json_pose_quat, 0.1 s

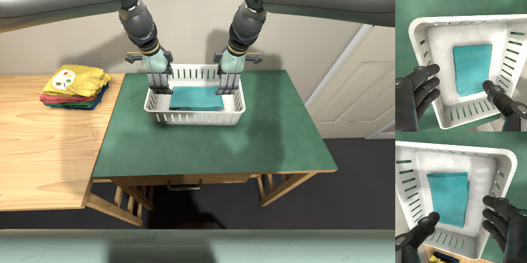R 637 -89 185, 23 15 -96, -96 -14 -25, 69, tips 0 -44 145, 23 43 147, 0 43 147, -23 43 147. L 638 114 186, 23 -15 -96, 96 -14 25, 70, tips 0 44 145, 23 -42 147, 0 -43 147, -23 -43 147. Base. Head 0 55. Camera 128 0 595, 57 0 -82, 0 -100 0
{"right": {"position": [0.637, -0.089, 0.185], "rotation": [0.131, -0.753, 0.644, -0.037], "gripper": 0.069, "thumb": [0.000, -0.044, 0.145], "index": [0.023, 0.043, 0.147], "middle": [0.000, 0.043, 0.147], "ring": [-0.023, 0.043, 0.147]}, "left": {"position": [0.638, 0.114, 0.186], "rotation": [0.132, 0.753, 0.644, 0.040], "gripper": 0.070, "thumb": [0.000, 0.044, 0.145], "index": [0.023, -0.042, 0.147], "middle": [0.000, -0.043, 0.147], "ring": [-0.023, -0.043, 0.147]}, "base": [0.000, 0.000, 0.000], "head": [0.001, 0.960]}

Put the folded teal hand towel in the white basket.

{"right": {"position": [0.618, -0.115, 0.201], "rotation": [0.144, -0.751, 0.642, -0.049], "gripper": 0.074, "thumb": [0.000, -0.048, 0.145], "index": [0.023, 0.046, 0.147], "middle": [0.000, 0.046, 0.147], "ring": [-0.023, 0.045, 0.147]}, "left": {"position": [0.619, 0.131, 0.202], "rotation": [0.146, 0.752, 0.641, 0.053], "gripper": 0.074, "thumb": [0.000, 0.048, 0.145], "index": [0.023, -0.045, 0.147], "middle": [0.000, -0.046, 0.147], "ring": [-0.023, -0.046, 0.147]}, "head": [0.001, 0.958]}
